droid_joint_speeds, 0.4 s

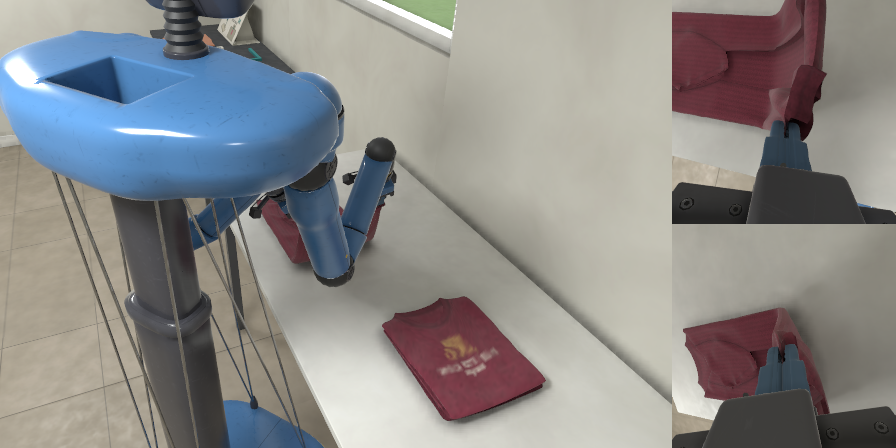R joints -3 14 119 9 -109 46, 544 -160 233, 40 17 -90, -53 -75 -38, 5. L joints -51 -4 139 -20 -108 3, 355 -20 234, 52 -12 -85, -55 -81 -22, 3. Torso joints 723. Base. Camera -668 -713 1050, 72 41 -56, 50 -86 2

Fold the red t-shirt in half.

[0.04, -0.03, 0.05, 0.03, -0.01, -0.02, 1.00, -0.07, 0.02, -0.01, -0.05, -0.03, 0.03, 0.94, 0.000, 0.145, 0.187, 0.001]
